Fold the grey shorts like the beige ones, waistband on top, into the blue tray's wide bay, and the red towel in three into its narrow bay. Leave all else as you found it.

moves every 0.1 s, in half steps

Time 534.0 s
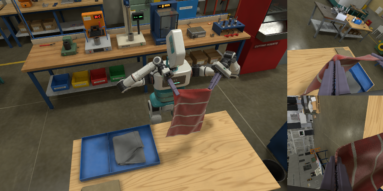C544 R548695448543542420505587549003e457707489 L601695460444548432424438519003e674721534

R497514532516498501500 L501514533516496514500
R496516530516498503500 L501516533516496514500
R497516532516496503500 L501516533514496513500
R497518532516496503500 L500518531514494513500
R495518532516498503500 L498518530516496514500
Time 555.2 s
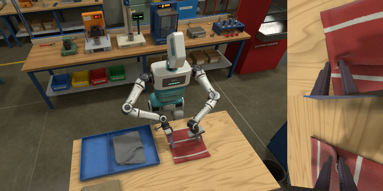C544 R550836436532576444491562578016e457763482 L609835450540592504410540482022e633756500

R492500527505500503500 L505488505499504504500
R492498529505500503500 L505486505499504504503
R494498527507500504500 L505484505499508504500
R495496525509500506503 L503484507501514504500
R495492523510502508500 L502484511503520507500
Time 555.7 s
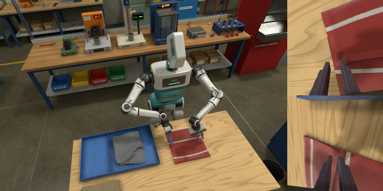C544 R548835443529581449488556582016e456762482 L610831452536593500407536490025e639754502

R497486522512502509506 L499482514504524509500
R498480520514500509500 L498480518504526511500
R496476520514500509500 L497478522504528511504
R496470520514500509500 L497476526504528509500e537480518
R496468520514500509504 L496476528504526509505
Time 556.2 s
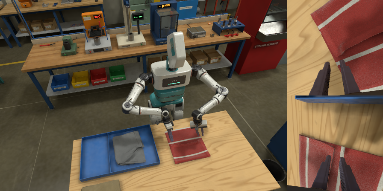C544 R547829449521589460485543589026e459756479 L609825458526596495405527516025e649750506

R496464520514500509500 L496474530504526511500
R496466518512500509500 L496476530504526509500
R500478510507500506500 L498484518503516505500
hold
hold
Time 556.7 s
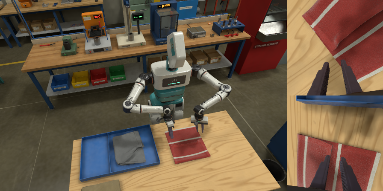C544 R547823452517593467483536592026e461751477 L609821462520598493407521530030e656748510

hold
hold
hold
R496500509503500503500 L498500512502512502500
R494500519507500504503 L495500522505526505503
R495500523509500504500 L495502525505530505500
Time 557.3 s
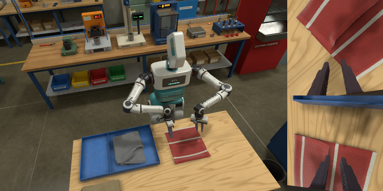C544 R546823455515594470482532593026e461751477 L608821465517598493411518542030e658748512

R495502525509500506505 L495504525505530505500
R495504523509500506500 L495504525505528505500
R495504523509500506500 L494504527505528503500
R495504523509500506500 L494506527505530503500
R495504523509500506503 L495506525505530505500
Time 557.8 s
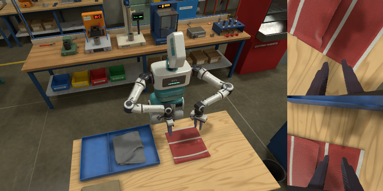C544 R545824461510597478481523595034e463751476 L606822473511599494426513566033e662749515

R495504525511500504500 L497508526505530505500e514498513
R495504523509500504500 L494508527505530505503e514498513
R495506523509500506500 L495508525505528505500e514500513
R495508525509500506500 L494510527505528505500
R495510525509500504500 L494512527505530503500
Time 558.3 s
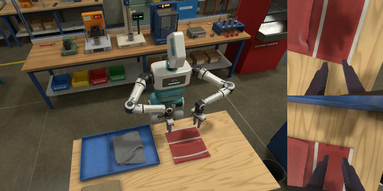C544 R543826468505599487480514597034e465751476 L605825480505600496446506584036e666749519

R494514527511500504503e507500497 L493516531505530503500
R494518527511500504500 L493520533505530505500
R494522527511500504500 L495526532503528505500
R495526525511500504500 L494530527503530505500
R496526518511500504500 L495530522505528503500
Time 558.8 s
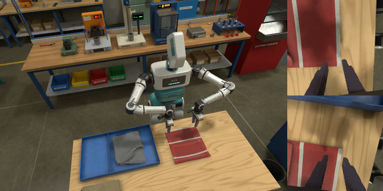C544 R542831475501600497479503598037e466753475 L603831488501600499473501596036e669752523

R498526510507500504500 L498528512503518503500
R499526504 L499528504502510500500
R500526500 L500526500
R500524498 L500524500
R500516500 L500514500
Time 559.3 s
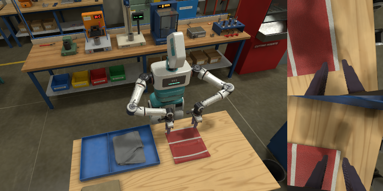C544 R542838476500600500479500598037e468757475 L603838489500600501479500598036e668756523

hold
hold
L500500500
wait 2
R500502500 L500502500
R500504500 L500504500
R500506500502500500500 L500508500
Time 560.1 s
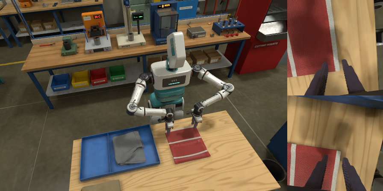C544 R542839476500600500479500598037e468757476 L603839489500600500479500598036e668756523

R500508500 L500508500
R500508500 L500508500
R500508500 L500508500
R500506500 L500508500
R500506500 L500506500
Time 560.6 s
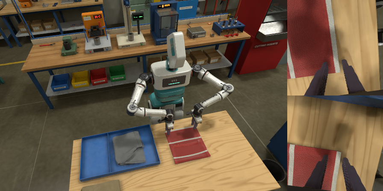C544 R542841476500600500479500598037e468758476 L603841489500600500479500598036e668757523

R500508500 L500506500
R500508500 L500508500
R500506500
hold
L500502500
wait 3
R500504500 L500504500
hold
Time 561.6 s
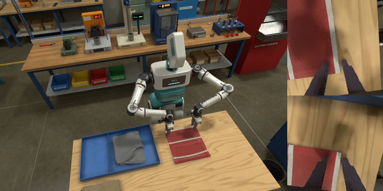C544 R542842476500600500479500598037e468759476 L603842489500600500479500598036e668758523

L500506500
R500504500500500500495 L500506500500500502496
hold
L500506500502500500500
R500506500
R500506502502500500497
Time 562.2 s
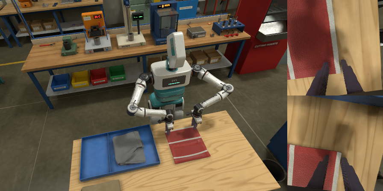C544 R542842476500600499479501598032e468759476 L603842489500600500479500598032e668758523

R500504502502500500490
hold
R498506502502500500509
hold
L500508502
hold
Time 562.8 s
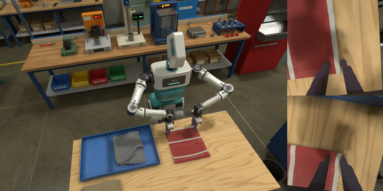C544 R542842476500600500479500598031e468759476 L603842489500600499479501598032e668758523

hold
R498506500502500500494 L500506502502500500495
hold
L500508502
hold
hold
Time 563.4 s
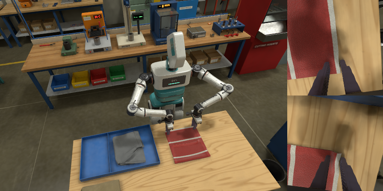C544 R542842476500600500479500598026e468759476 L603842488500600499479501598027e668758523

hold
R498506502500500500496 L499508504502500500493
hold
hold
hold
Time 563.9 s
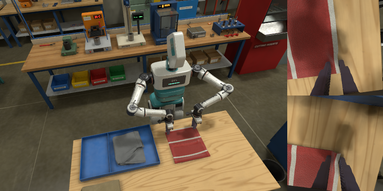C544 R542842475501600499479501598022e468759476 L603842488500600499479501598021e668758523

R498506502504500501495 L501508504504500501495
hold
hold
hold
R498506502500500502495 L501508504502500500494
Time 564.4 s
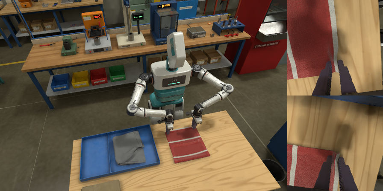C544 R542842475501600500479500598012e468759476 L603842488500600499479501598012e668758523

hold
R499506504502500500500
hold
R497504503502500500497 L499508504502500500497
hold
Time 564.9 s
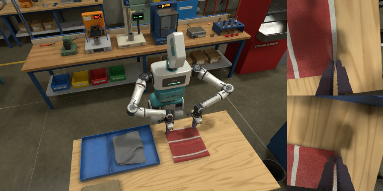C544 R542842476500600499479501598009e468759476 L603842488500600499479501598009e668758523

R498506502
hold
R500506502502500500497 L501508506504500501497
hold
L501508504502500500503
hold
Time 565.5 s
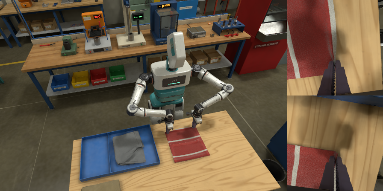C544 R542842476500600500479501598005e468759476 L603842488499600499479501598004e668758523

L501510504502500498495
R498506502502500500490 L501508504
hold
hold
hold
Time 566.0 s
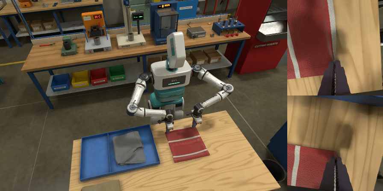C544 R542842476501600500479500598005e468759476 L603842488500600499479501598003e668758523

hold
hold
L501506504
hold
L501508504
R498504502
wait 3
R501492496 L500494498
R500478490502500502500 L502480492
R503470484 L503472486502498500500
R504470482 L503470484
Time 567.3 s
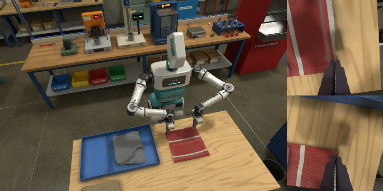C544 R542838473500600501479499598005e468757475 L604838487500600501479499598003e668757523

R504470480 L504472480
R505472478 L505472478
R505474478 L505474477
R505476477 L505476477
R505476477 L505476475
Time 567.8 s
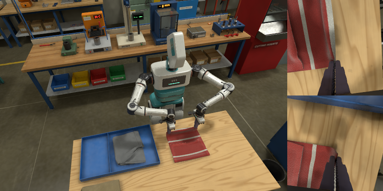C544 R543830467500600501479499598005e469753474 L605831481500600501479499598003e667753521

R505478475 L505476475
R505476475 L505478475
R505476475 L505478475
R506478473 L506478473
R506480473 L506478473
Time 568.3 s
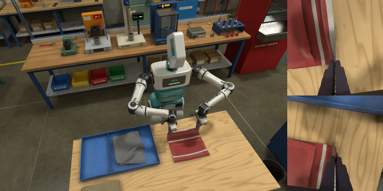C544 R545824460500600501479499598005e471750473 L606824473500600501479499598003e666750519

R506480471 L506480471
R506482471 L506484471
R506486471 L506486471e488486487
R507490469 L507488469
R507490467 L507490467
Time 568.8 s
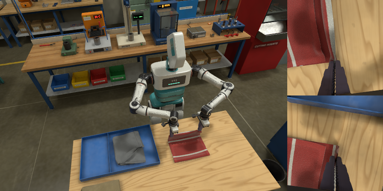C544 R547820452500600501479499598005e475748472 L608820465500600501479499598003e663747516

R507490467 L507492467
R507494467 L507494467
R507496467 L509496467
R507500467 L507500467
R505502466 L507502467500500500500
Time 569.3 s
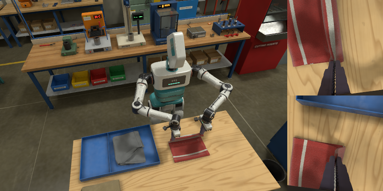C544 R548818443500600501479499598005e479747471 L610819457500600501479499598003e659747513

R505508468500502500500 L507508469
R507514469502502500500 L507514469502500500500
R506518471 L507518469
R506520471 L509518469
R506520471502498500500 L506520471500500500500
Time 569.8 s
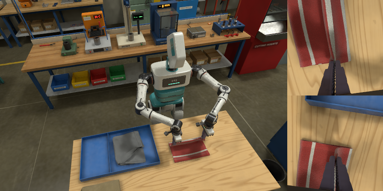C544 R550823434499600502480498598005e485749471 L612823447499600503479497598003e654749509

R506520471 L506520473502500500500
R506520471 L506520473502500500500
R506520473500500500500 L506520471
R506520473502500502500 L506522473500500500500
R506522473 L505522475502500500500
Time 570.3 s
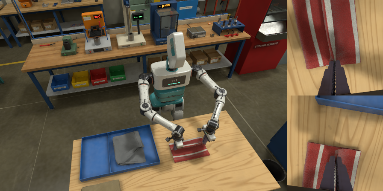C544 R552828426498600504479495598005e494752471 L614829440499600505479495598003e646752505

R505522475502500500500 L505522475
R503524474 L505522475502500498500
R505524475502500500500 L505524475
R505524475 L505526475
R505524477 L507526475500500500500
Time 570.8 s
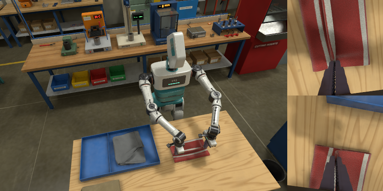C544 R553835419498600506479493598005e506755472 L615836433499600507479493597003e635756501

R505524478500500500500 L505522478
R503514486 L503514486500500500500
R501504496
L500502500
R498500500502502500500
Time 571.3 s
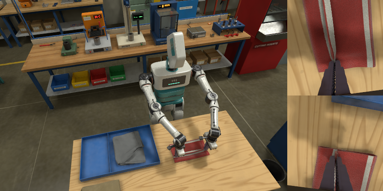C544 R554837417498600506479493598005e514757475 L616838431498600507479493597003e628757499

hold
hold
hold
R500500498498500500510 L500500498498500500510
R501498496496498499509 L501498496496500499500
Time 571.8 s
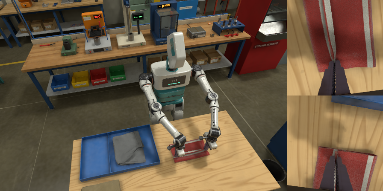C544 R554837417498600506480493598005e515757475 L616838430498600507479493598003e629757499

R501496496494498499500 L501498494496500499500
R501496496494500499506 L501496494496500499517
R501498496496500499500 L499496494494500499500
R503498495496500499513 L499496494494500499507
R503498495494500499500 L501498494494500499500
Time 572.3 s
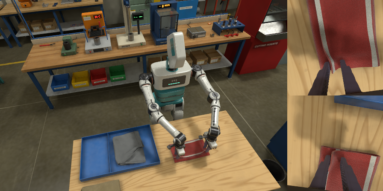C544 R555837416499600501479499598027e510756473 L616837429500600502479498598027e632757500

R501498494494500499507 L501498494494500499506e514490503
R501498496494500499500 L501496494494500499500
R503498497494500499507 L501496496496500499507
R501498494494500499500 L501496494496500499500
R501496494 L499496494494500499500
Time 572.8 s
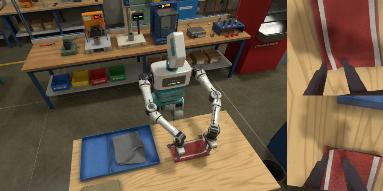C544 R555836414500600496479504598041e505756472 L616836427501600497479503598040e635755501

R500498498498500500500
hold
hold
hold
R503498497500500498504 L499498496500500500504
R507496495500500498508 L495498493500500500508
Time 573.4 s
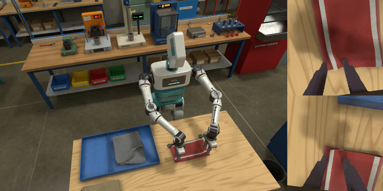C544 R555836414501600495479505598041e505755472 L616836427501600496479505598040e636755501

R509496496 L493496492
R507498495500500500512 L493498492500500502512
R507498495 L495498493
R505498495500500500504 L495500495500500500504
R505500495 L495498495
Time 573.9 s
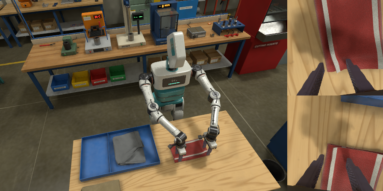C544 R557835413501600495479505598057e509755473 L615835425500600495479505598056e633755500

R505500497498500500504 L497498495500500500504
R502500498 L499500496
R501500496
R501504496 L498506498
R502510498 L500510498
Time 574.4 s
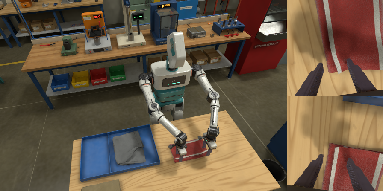C544 R558835412501600495479506598061e511755473 L614835424500600495479505598060e630755499

R500516500 L500514500
R500516500 L502516500
R500510500
L500504498
hold
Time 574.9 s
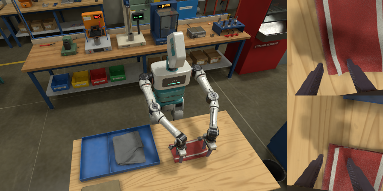C544 R558838412501600495479506598061e512757474 L614838424500600495479505598060e629757499

hold
R500502500
R500504500502500500500 L500504502
R500506502 L500506502
R499508504502500500500 L500508502
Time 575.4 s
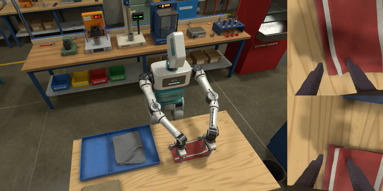C544 R558839412501600495479505598061e513757475 L614839424500600495479505598060e629757499

R500508502 L500508502
R500508502502500500500 L500508502502502500500
R500510502 L500508502
R500510502502500500500 L499510504
R500498500500500500500 L500498500
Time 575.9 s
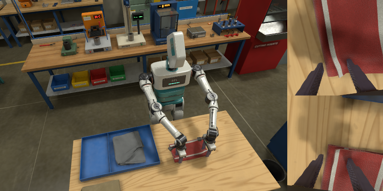C544 R558840412501600497479503598060e516758476 L614840424500600496480504598060e628758499

hold
hold
hold
hold
hold
R500502498 L502502500
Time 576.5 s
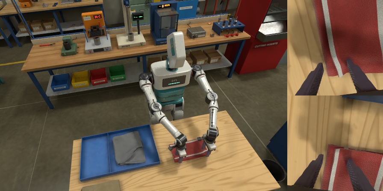C544 R558840412501600497479504598061e515758475 L614840424500600496480504598060e628758499

R500504498 L502504500
L500506498
R500504500 L500506498
R500506500500500500495 L500504500500500500495
R500506502 L500506502
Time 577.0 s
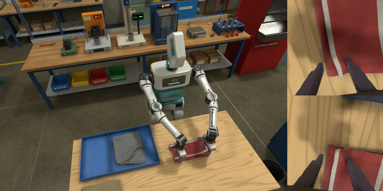C544 R558840412501600497479503598061e516758475 L614840424500600497480503598060e628758499

R501504504500498500490 L499506504500500500490
R499504506 L499506506
R499506504500500500492 L499506504498500500495
R499506504 L499506506
R499506504500500500497 L499506506500500500492
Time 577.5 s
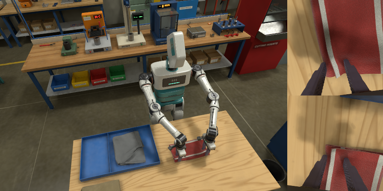C544 R557840414501600497479503598040e513758475 L614841426500600496480504598038e631758500

R499508506 L499508506
R499508506500500500493 L499508506500500500496
R499508506 L498510508
R499508506500500500496 L498510508500500500494
R498508508 L498510508
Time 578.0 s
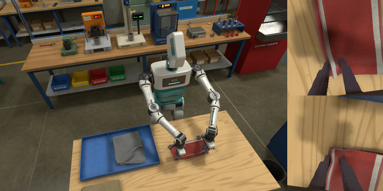C544 R557841415501600497479503598029e510758474 L613841427501600495480505598028e633758501

R499508506500500500495 L498508508502500500495
R499510506 L498510508
R499508506500500500494 L498510508502500500495
R498508508 L500510510
R498510508500500500495 L500510508500500500494
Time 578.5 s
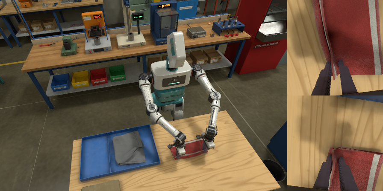C544 R557841417501600496479504598015e507758473 L613841429500600496480504598014e635758501

R498508508 L500510508
R496508507502500500495 L500510508502500498495
R497510505 L500510508
R497510505502500500497 L500510508502500500497
hold
